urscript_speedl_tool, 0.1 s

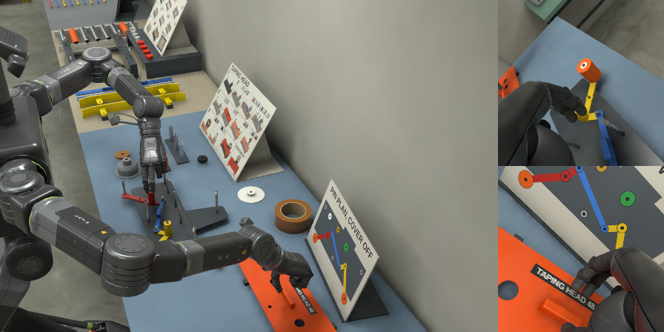R 109 989 914, 0 100 0, 93 0 38, 38, tips 15 20 124, 24 73 125, 6 74 125, -10 40 66, -21 39 60. L -294 909 1256, 0 100 -1, -17 1 99, 66, tips 15 -6 124, 24 -87 126, 7 -87 126, -10 -41 65, -21 -40 59. Base. Camera 1063, 0 56 83, 100 -1 0

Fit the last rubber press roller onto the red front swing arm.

speedl(in_tool([0.000, 0.000, 0.000, 0.00, 0.00, 0.00]), a=5) # right
rq_move(152) # right
set_thumb([0.000, 0.000, 0.000]) # right
set_index([0.000, 0.000, 0.000]) # right
set_middle([0.000, 0.000, 0.000]) # right
set_ring([0.000, 0.000, 0.000]) # right
set_little([0.000, 0.000, 0.000]) # right
speedl(in_tool([-0.049, 0.292, 0.000, -0.03, -0.01, -0.28]), a=5) # left
rq_move(81) # left
set_thumb([0.000, 0.000, 0.000]) # left
set_index([0.000, 0.000, 0.000]) # left
set_middle([0.000, 0.000, 0.000]) # left
set_ring([0.000, 0.000, 0.000]) # left
set_little([0.000, 0.000, 0.000]) # left
set_base([0.000, 0.000, 0.00])
